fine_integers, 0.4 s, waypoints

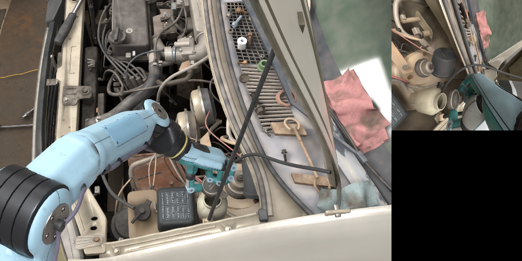R 639 371 930, 12 -53 -84, 98 21 0, 27, tips 16 18 107, 16 76 108, 6 45 63, -10 43 56, -22 42 51. Camera 578 -92 2007, 3 50 -87, 100 -7 -1
63856,37088,92966,16611,20651,-4930,2717,1646,1844,10732,1600,7647,10807,616,4474,6304,-1011,4261,5584,-2192,4153,5092

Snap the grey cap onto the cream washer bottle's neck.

64045,35629,89798,16619,20601,-4849,1209,1714,3068,10327,1813,6300,10357,617,4480,6302,-1023,4285,5554,-2127,4078,5155
